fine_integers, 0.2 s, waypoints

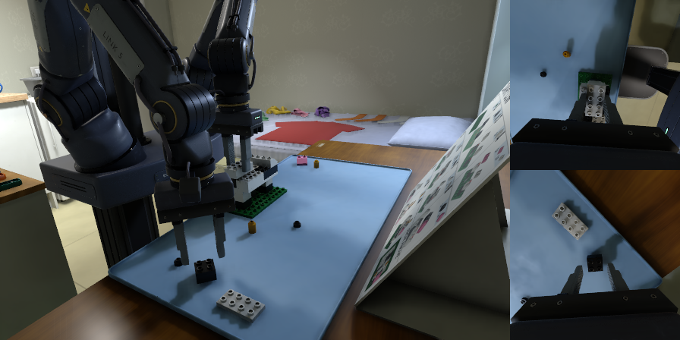R 471 -272 50, 0 0 -100, -67 -75 0, 45. L 385 -48 112, 0 0 -100, -100 0 0, 30. Base. Camera 801 -587 346, -53 77 -34, 83 55 -7
47074,-27171,5032,29326,-11189,-13,4549,38501,-4827,11244,22189,-22178,41,3050,0,0,0

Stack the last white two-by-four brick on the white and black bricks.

47089,-27114,5054,29320,-11161,42,4549,38501,-4827,10844,22237,-22150,-10,22,19,58,4
